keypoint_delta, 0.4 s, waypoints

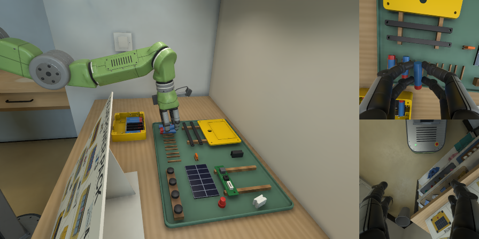R -445 275 115, 0 100 0, 54 0 84, 126, tips 18 -74 147, 18 74 147, -18 74 147, -18 -74 147. L -16 376 617, 14 99 4, 27 0 -96, 13, tips 19 11 147, 18 -18 147, -18 -17 146, -18 12 146. Base. Camera 1237, 2 49 87, 100 -5 0

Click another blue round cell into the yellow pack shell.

R500500500501500500501500500 L479487502488501528474501491t500488495i500518493m500515494r500486494 B500500500
